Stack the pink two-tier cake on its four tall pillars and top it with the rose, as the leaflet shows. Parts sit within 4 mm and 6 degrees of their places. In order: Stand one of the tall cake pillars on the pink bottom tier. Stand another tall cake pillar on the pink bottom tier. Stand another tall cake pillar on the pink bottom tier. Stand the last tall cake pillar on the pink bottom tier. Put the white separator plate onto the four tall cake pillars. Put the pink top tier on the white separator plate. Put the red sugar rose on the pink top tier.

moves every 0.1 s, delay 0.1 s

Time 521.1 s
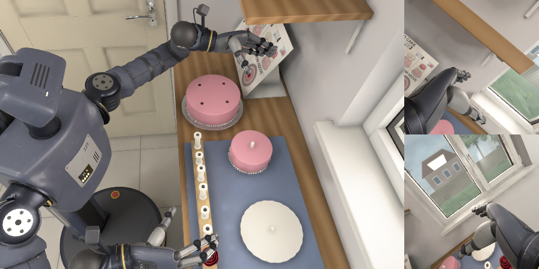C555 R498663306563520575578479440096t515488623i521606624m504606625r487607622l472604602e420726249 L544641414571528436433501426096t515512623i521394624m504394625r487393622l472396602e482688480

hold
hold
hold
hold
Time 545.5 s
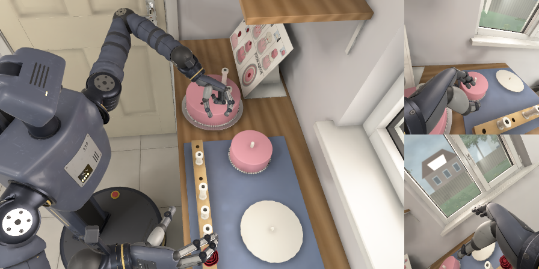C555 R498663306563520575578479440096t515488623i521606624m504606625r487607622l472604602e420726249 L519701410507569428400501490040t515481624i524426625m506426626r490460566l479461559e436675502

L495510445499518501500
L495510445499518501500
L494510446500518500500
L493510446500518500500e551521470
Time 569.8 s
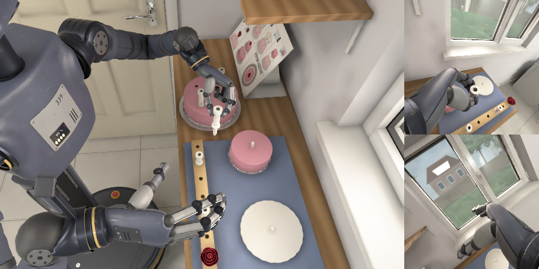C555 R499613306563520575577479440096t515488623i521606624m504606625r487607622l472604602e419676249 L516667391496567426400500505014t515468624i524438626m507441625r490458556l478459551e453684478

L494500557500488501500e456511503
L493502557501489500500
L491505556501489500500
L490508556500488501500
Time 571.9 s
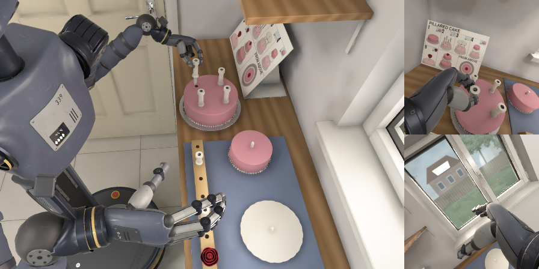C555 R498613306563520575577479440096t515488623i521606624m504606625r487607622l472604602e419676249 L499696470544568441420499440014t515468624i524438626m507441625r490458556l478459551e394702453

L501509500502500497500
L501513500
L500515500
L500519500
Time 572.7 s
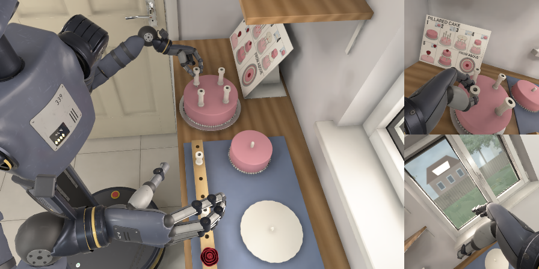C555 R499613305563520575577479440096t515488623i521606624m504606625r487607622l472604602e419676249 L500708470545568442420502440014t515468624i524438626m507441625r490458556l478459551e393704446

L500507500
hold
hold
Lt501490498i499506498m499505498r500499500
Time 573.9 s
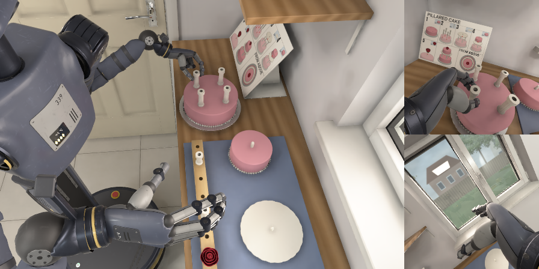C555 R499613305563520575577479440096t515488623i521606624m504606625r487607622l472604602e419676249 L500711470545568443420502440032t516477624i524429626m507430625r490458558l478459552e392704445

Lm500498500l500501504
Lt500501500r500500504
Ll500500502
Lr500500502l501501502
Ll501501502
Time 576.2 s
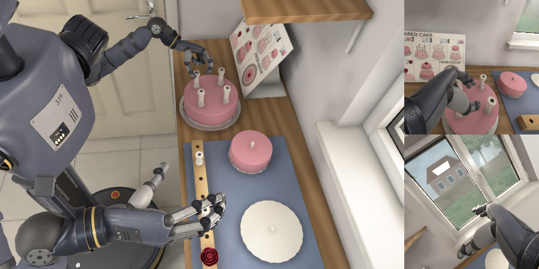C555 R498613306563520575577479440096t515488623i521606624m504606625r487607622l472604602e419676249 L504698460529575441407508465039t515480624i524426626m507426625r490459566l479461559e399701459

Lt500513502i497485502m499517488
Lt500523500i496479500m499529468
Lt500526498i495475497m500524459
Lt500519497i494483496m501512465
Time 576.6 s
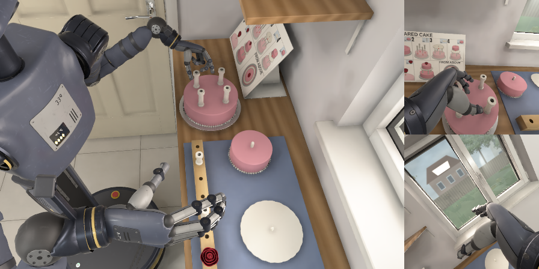C555 R498613305563520575577479440096t515488623i521606624m504606625r487607622l472604602e419676249 L504698460529575441407508465053t515498626i521408627m505451602r490459566l479461559e399701459

Lm501502481
hold
Li499499500
hold
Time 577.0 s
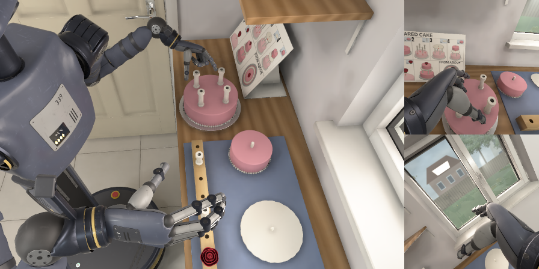C555 R498613305563520575577479440096t515488623i521606624m504606625r487607622l472604602e419676249 L504698460529575441407508465071t515512623i515395623m506456575r490459566l479461559e399701459

L501500495t500492501i500516502
L504500487500501500500t500489501i500513501
L508501476501503500500t500487500i500512500
L511502465502505501500t500489497i500510490
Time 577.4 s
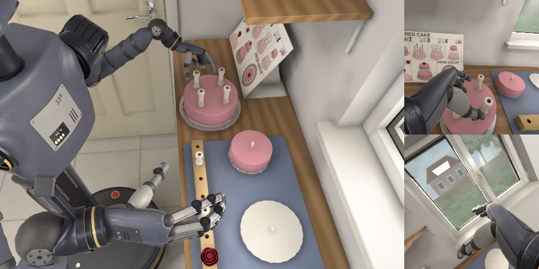C555 R498613306563520575577479440096t515488623i521606624m504606625r487607622l472604602e419676249 L505698456528575440406508466056t515503624i515408625m506456575r490459566l479461559e400701459

L514503456503506500500t500489491i501514483
L517504451503506500500t501487483i501511484
L519505448503507500500i501509492
L521506447503507500500t501489491i501510498
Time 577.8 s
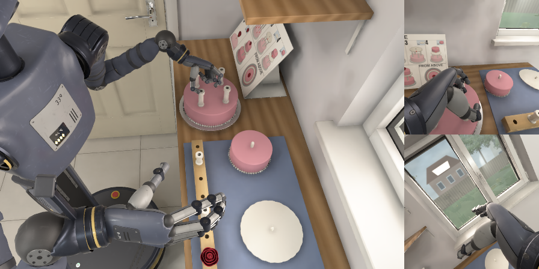C555 R498613305563520575577479440096t515488623i521606624m504606625r487607622l472604602e419676249 L512700437522578441404508474032t516486612i516423608m506456575r490459566l479461559e406704457

L522507448503507500500t501490497i501505500
L522508449503506500500t501490499i501505500e534511484
L522509449503506500500t500498500i500503500e535511481
L522510449503507500500e535509480
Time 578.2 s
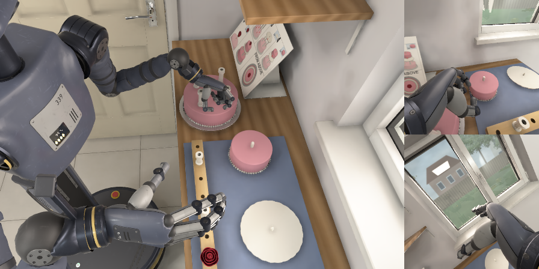C555 R499613306563521575577479440096t515488623i521606624m504606625r487607622l472604602e420676249 L521704415516581443402509484016t517475606i517431608m506456575r490459566l479461559e419708453

L523510450503507500500t499500500e535506479
L524511450503507500500t500497500e534505476
L524512450503506500500t500499499i500502499m500500499
L525513451503506500500t501497499i501505499m500500498r500500499l500499499
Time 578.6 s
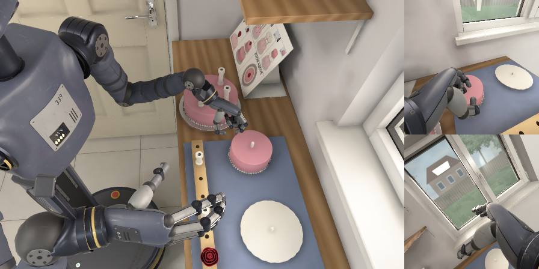C555 R498613306563520575577479440096t515488623i521606624m504606625r487607622l472604602e420676249 L531708393510583446401509496015t517474607i517433608m506457575r490459566l479461559e434711444

L525513451502507500500t500499500i500501500m500500499r499500500l500499500
L525514452503507500500t500496499i500503499m500500499r500500499l500500499
L526515452503506500500t500500501i499497501m500500501r500500501l500500501e533493478
L526515452503506500500e535490483
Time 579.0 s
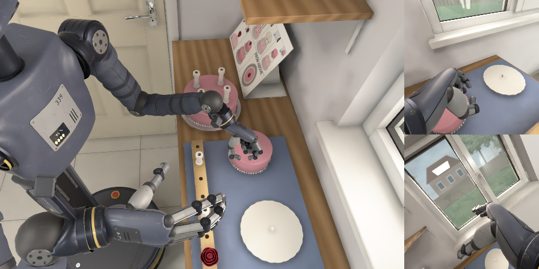C555 R499613305563520575577479440096t515488623i521606624m504606625r487607622l472604602e420676249 L541714372504586449401509506010t517472606i518436607m506457573r490459565l479461559e448711432

L526516453502507500500t500501501e537486486
L526518453502507500500e536484483
L526519454502506500500e536481481
L525519455502506500500e538477483
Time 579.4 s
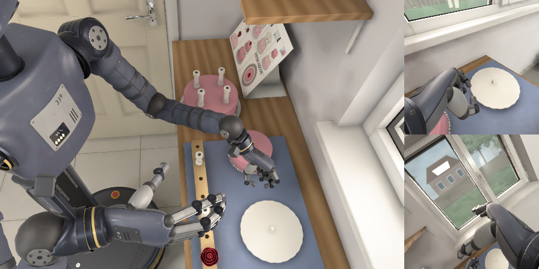C555 R499613306563521575577479440096t515488623i521606624m504606625r487607622l472604602e419676249 L552722352499588452402508517013t517472607i517433608m506457574r490459566l478460560e464705425

L523518460503506500500e535476483
L519517467503506500500e530476482
L514515474502505500500e522480483
L510513482501504500500e513487485
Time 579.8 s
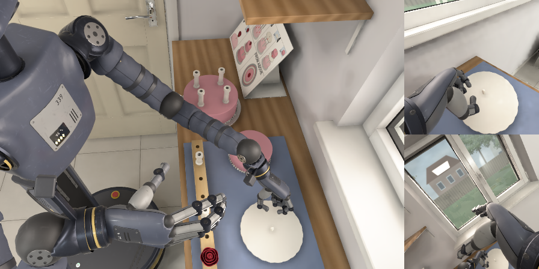C555 R499613305563520575577479440096t515488623i521606624m504606625r487607622l472604602e419676249 L561729335494590457404506526013t517472607i517433608m506457574r490459566l478460560e479695417

L505510489e506494489
hold
hold
hold
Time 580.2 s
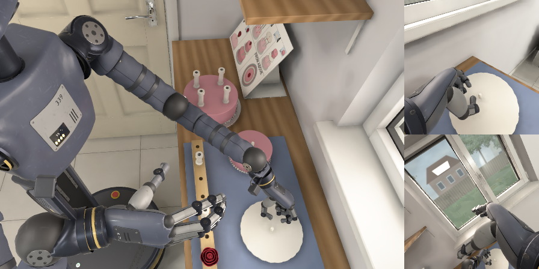C555 R499613305563520575577479440096t515488623i521606624m504606625r487607622l472604602e420676249 L563733331493590458404506529013t517472607i517433608m506457574r490459566l478460560e483691412

hold
hold
L499507496
L498513492
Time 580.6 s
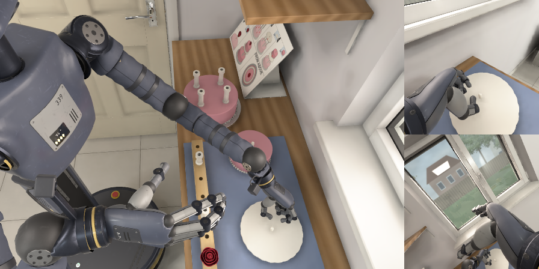C555 R499613305563520575577479440096t515488623i521606624m504606625r487607622l472604602e420676249 L563733332493590458404506529013t517472607i517433608m506457574r490459566l478460560e483691413

L497515491500501500500
L497514492t501496500i501505500
L498512494t501495500
L498510496i501505500
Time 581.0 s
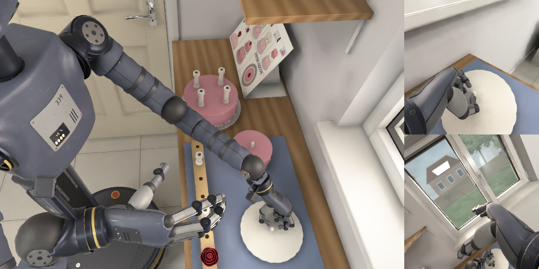C555 R499613305563520575577479440096t515488623i521606624m504606625r487607622l472604602e420676249 L562739328493590458405506530010t517471607i518435608m506457574r490459566l478460560e482692409

L499506498i501505500
L500504499i500505500
L500502499t499499500i500505500
Lt499497500i500506500
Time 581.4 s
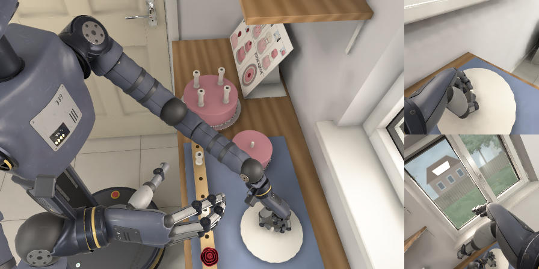C555 R498613305563520575577479440096t515488623i521606624m504606625r487607622l472604602e420676249 L562742327493590458405506530003t518467607i518442608m506457574r490459566l478460560e482692407

Lt500501500i501506500
Lt500501499i500501499
L500500500t501498498i501502497m500500499r500500499l500500499
Lt501495498i501503497m500500497r500500497l501500497
hold
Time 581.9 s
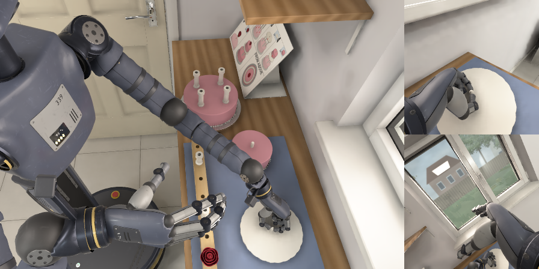C555 R499613305563520575577479440096t515488623i521606624m504606625r487607622l472604602e420676249 L562742327493590458405506530002t518467606i519445608m506457574r490459566l478460559e482692407

Lm500500497r500500497l501500497
Li500504498m500500497r500500497l500500498
Lm500500497r500500497l500500498
Lm500500497r500500497l500500498
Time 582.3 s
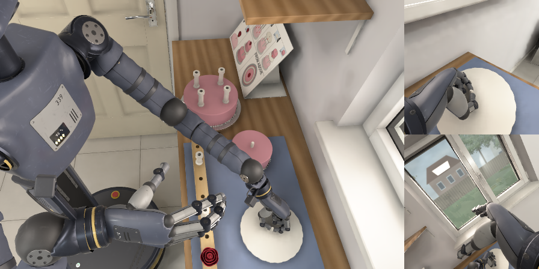C555 R499613305563520575577479440096t515488623i521606624m504606625r487607622l472604602e420676249 L562742327493590458405506530000t518466606i519445608m506457570r490460562l479460556e482692407

hold
Lt500496498m500500497r500499498l500499498
hold
L500498500
L500493500m500499499r499499499l500499499
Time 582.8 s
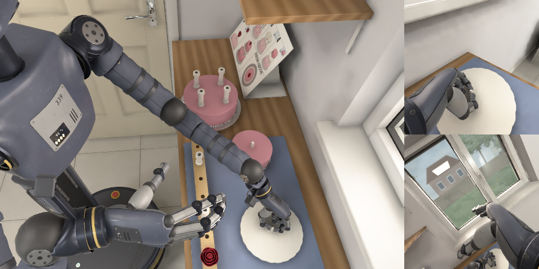C555 R499613305563520575577479440096t515488623i521606624m504606625r487607622l472604602e420676249 L562742327493590458405506530000t518466606i519445608m506457565r490459559l479459553e482692407

L499486503
L495480513
L491476525
L488473536
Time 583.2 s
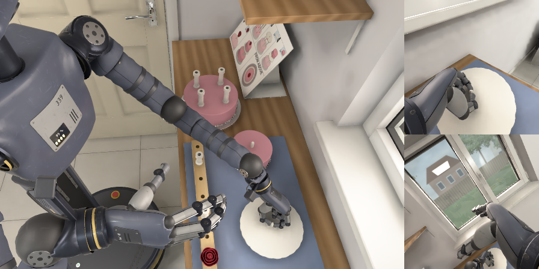C555 R499613305563520575577479440096t515488623i521606624m504606625r487607622l472604602e420676249 L560736330493590458405506529000t517466606i519445608m506456564r490458558l478459552e481693411

L485472543
L484474546500500500500
L483475546500499501500
L483475546
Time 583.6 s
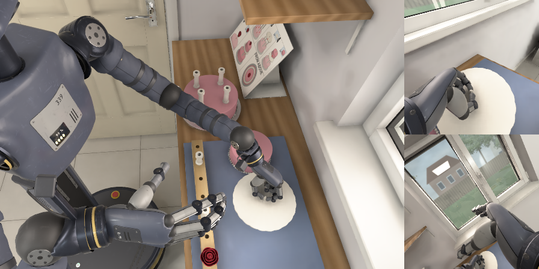C555 R499613306563520575577479440096t515488623i521606624m504606625r487607622l472604602e420676249 L554725348494590458404507529000t517466606i519445608m506456564r490458558l478459552e477696428

L483476547
L483477548500500500500
L483478549
L483479549500499501500
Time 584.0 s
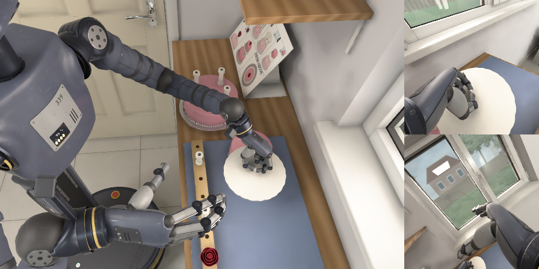C555 R499613305563520575577479440096t515488623i521606624m504606625r487607622l472604602e420676249 L547715368494590458404507528000t517466606i519445608m506456564r490458558l478459552e471696447

L483480549e482483547
L483481550
L483482550500499500500
L482483551
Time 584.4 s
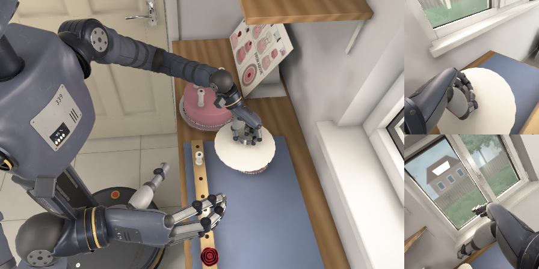C555 R499613305563520575577479440096t515488623i521606624m504606625r487607622l472604602e419676249 L540707389494591458404506526000t517466606i519445608m506456564r490458558l478459552e464689466

L482484551499499501500
L482485551
L482486550e465473533
L482487551500499500500e462481524
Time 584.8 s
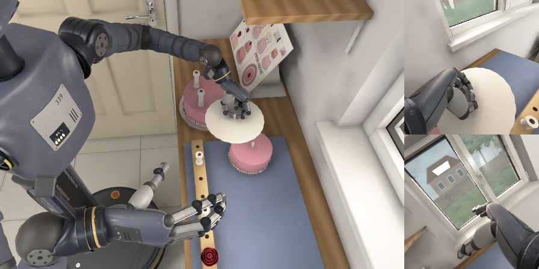C555 R499613306563520575577479440096t515488623i521606624m504606625r487607622l472604602e419676249 L532700411495590457403506525000t517466606i519445608m506456564r490458558l478459552e451678484

L482489551e461491515
L482492552e462500507
L482494553
L483496553501499501500
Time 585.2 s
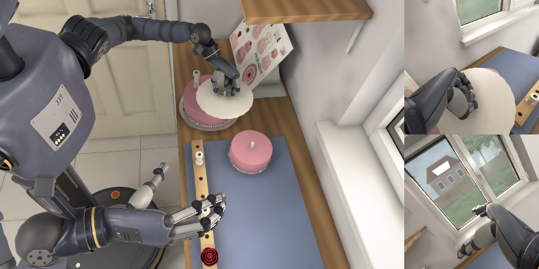C555 R498613305563520575577479440096t515488623i521606624m504606625r487607622l472604602e419676249 L524696432496590457403507524000t517466606i519445608m506456564r490458558l478459552e434674491

L483499551
L485503545
L487506537
L491509527
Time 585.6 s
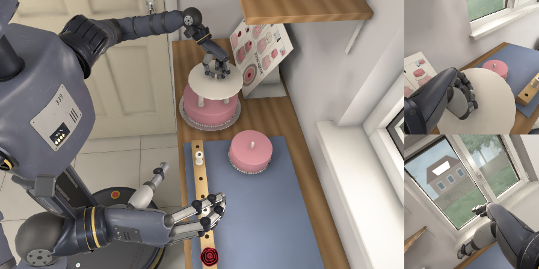C555 R498613306563520575577479440096t515488623i521606624m504606625r487607622l472604602e420676249 L518696452496590457403506523000t517466606i519445608m506456564r490458558l478459552e422677490

L494511518
L497507509
hold
hold
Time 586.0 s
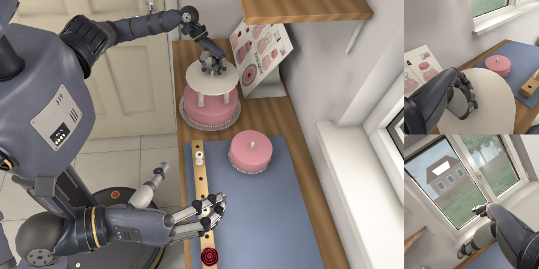C555 R499613306563521575577479440096t515488623i521606624m504606625r487607622l472604602e420676249 L515700458495590457403506523000t517466606i519445608m506456564r490458558l478459552e418678489

hold
L499501500500498500500
L499503500500496500500
L499504500500495500500
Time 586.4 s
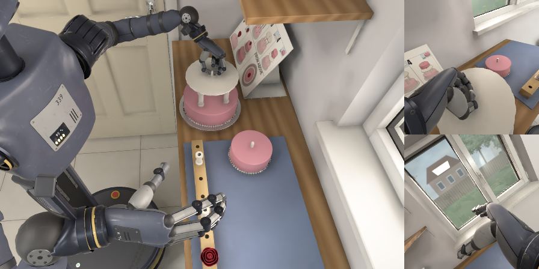C555 R499613306563520575577479440096t515488623i521606624m504606625r487607622l472604602e420676249 L515700458496590457402506521000t517466606i519445608m506456564r490458558l478459552e417678488

L499503500500496500500
L499504500
L500505500500499500500
L500505500
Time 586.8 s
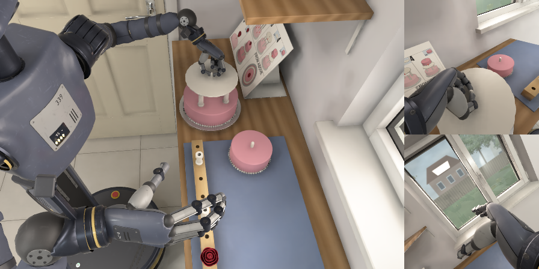C555 R499613305563520575577479440096t515488623i521606624m504606625r487607622l472604602e420676249 L515702458498590457402506517000t517466606i519445608m506456564r490458558l478459552e415680487

L500504500
hold
hold
hold
L500499500500497500500
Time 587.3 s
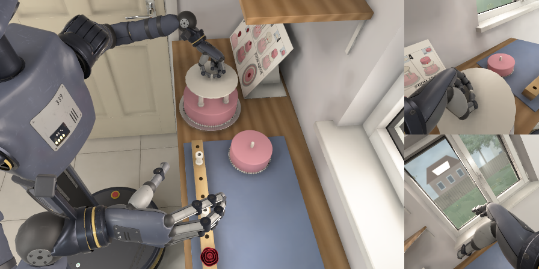C555 R499613306563520575577479440096t515488623i521606624m504606625r487607622l472604602e420676249 L515704458498590457402506516000t517466606i519445608m506456564r490458558l478459552e415680487

L499499500500494500500
L499499500500492500500
L499499500500491500500
L499499500500492500500
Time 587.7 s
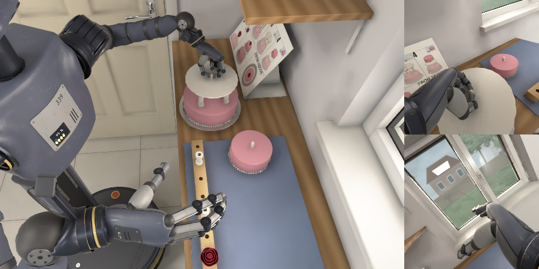C555 R499613306563520575577479440096t515488623i521606624m504606625r487607622l472604602e420676249 L515704458501590457401506509000t517466606i519445608m506456564r490458558l478459552e413681486

L499499500500493500500
hold
L500500500
hold
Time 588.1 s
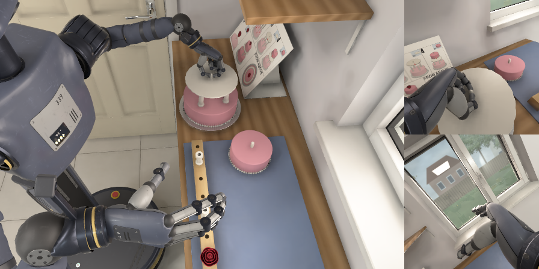C555 R499613305563520575577479440096t515488623i521606624m504606625r487607622l472604602e420676249 L515704458505590457400506499000t517466606i519445608m506456564r490458558l478459552e411682485

hold
hold
L500499500501502500500
L500499500501506500500
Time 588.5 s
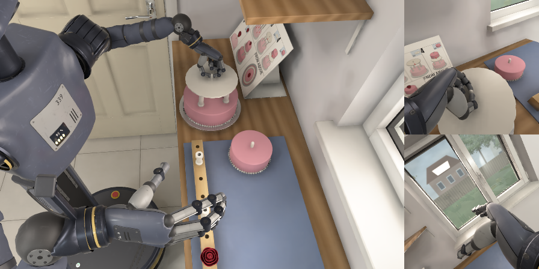C555 R499613306563520575577479440096t515488623i521606624m504606625r487607622l472604602e420676249 L515704458505590457400506499000t517466606i519445608m506456564r490458558l478459552e411682485

L500500500500509500500
L500500499500511500500
L501499500500511500500
L501499500500511500500
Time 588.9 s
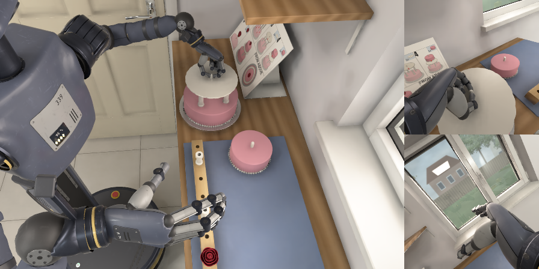C555 R499613306563520575577479440096t515488623i521606624m504606625r487607622l472604602e420676249 L515704458500591458401505511000t517466606i519445608m506456564r490458558l478459552e414681486

L500499500500511500500
L500499499500511500500
L500499499500509500500e508493505
L500499500500507500500
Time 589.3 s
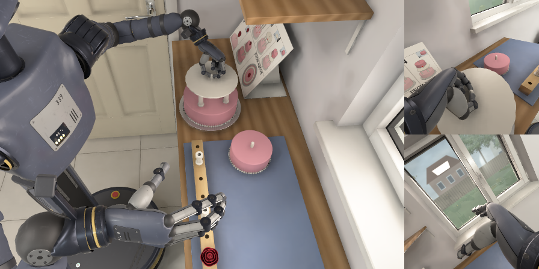C555 R499613306563520575577479440096t515488623i521606624m504606625r487607622l472604602e420676249 L515704458493591458404505527000t518466606i519445608m506456564r490458558l478459552e418679488

hold
L500499500
hold
hold
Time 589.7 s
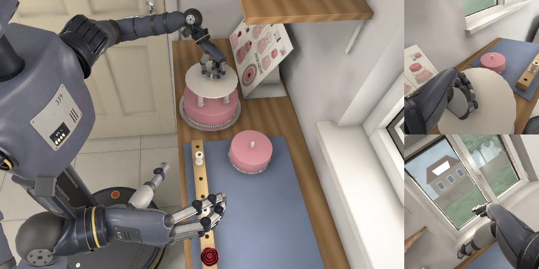C555 R499613306563520575577479440096t515488623i521606624m504606625r487607622l472604602e419676249 L515704458491591459406505533000t518466606i519445608m506456564r490458558l478459552e420677489

L500499499501497499500
L499500499502493499500
L499501500501491499500
L499501500500491500500
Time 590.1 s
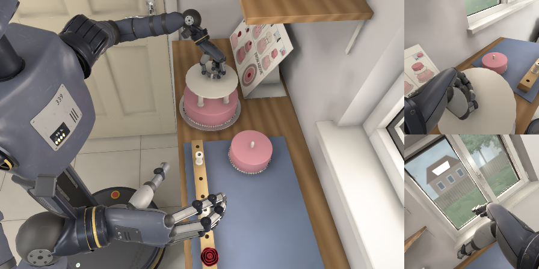C555 R499613306563521575577479440096t515488623i521606624m504606625r487607622l472604602e419676249 L515704458493591459404506529000t518466606i519445608m506456564r490458558l478459552e418678489

L499502500500494500500
L500503500500497500500t501498499i501503498
L500502500500498500500t500499500i500501500
Lt500501500i500499500
